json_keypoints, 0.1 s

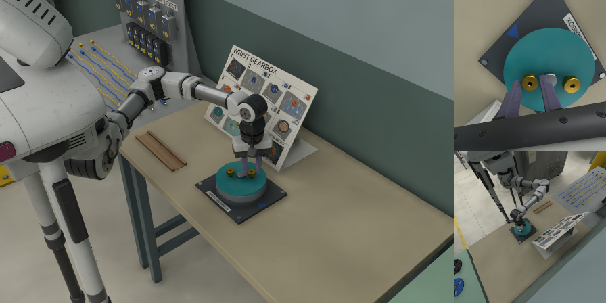R 663 -164 87, 0 0 -100, -87 48 0, 31. Base. Camera -62 -958 998, 49 62 -62, 78 -63 -2
{"arm": {"points": [662.3, -164.0, 207.2, 684.6, -176.5, 87.3, 640.4, -152.0, 87.2]}, "base": [0.0, 0.0, 0.000]}

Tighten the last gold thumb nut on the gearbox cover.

{"arm": {"points": [662.2, -164.3, 207.1, 687.7, -163.9, 87.1, 637.2, -164.8, 87.0]}}
